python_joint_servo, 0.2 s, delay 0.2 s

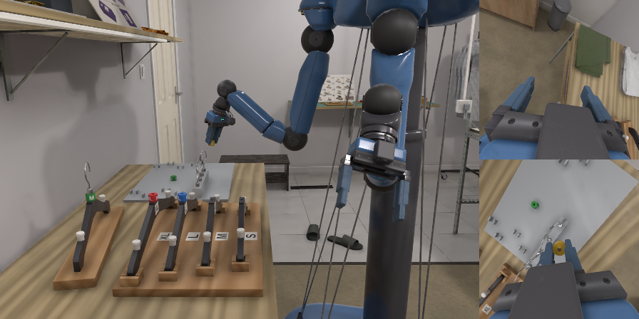R joints 30 6 125 -8 -110 26, 427 -449 193, 24 -29 -93, -86 -51 -7, 24. L joints 52 0 140 0 -100 25, 335 539 258, 40 51 -77, 91 -31 27, 94. Torso joints 710. Base. Camera 731 1122 528, -25 -93 -25, -96 26 -2
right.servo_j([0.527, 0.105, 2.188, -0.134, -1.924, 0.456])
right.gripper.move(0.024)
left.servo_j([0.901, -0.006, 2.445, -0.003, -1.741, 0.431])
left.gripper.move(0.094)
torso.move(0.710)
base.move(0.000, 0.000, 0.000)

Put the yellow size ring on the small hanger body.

right.servo_j([0.297, 0.007, 2.347, -0.110, -1.951, 0.465])
right.gripper.move(0.001)
